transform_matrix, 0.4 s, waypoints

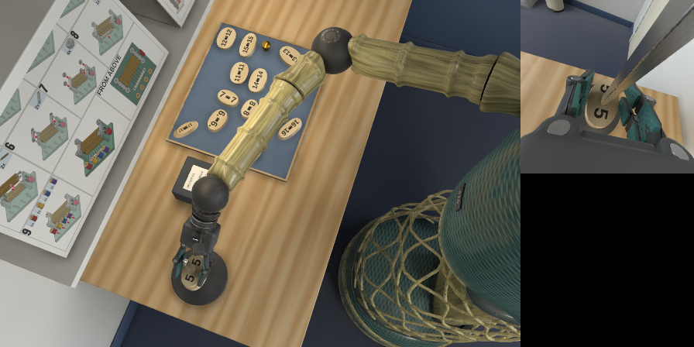R 740 308 163, 4 71 -70, 100 -5 1, 53. Base. Camera 527 401 1369, 10 -31 -95, -95 -30 0
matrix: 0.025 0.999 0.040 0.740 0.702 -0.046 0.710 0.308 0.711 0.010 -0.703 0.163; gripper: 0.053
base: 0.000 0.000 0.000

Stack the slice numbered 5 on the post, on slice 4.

matrix: 0.020 0.999 0.033 0.741 0.706 -0.037 0.707 0.308 0.708 0.009 -0.707 0.146; gripper: 0.043
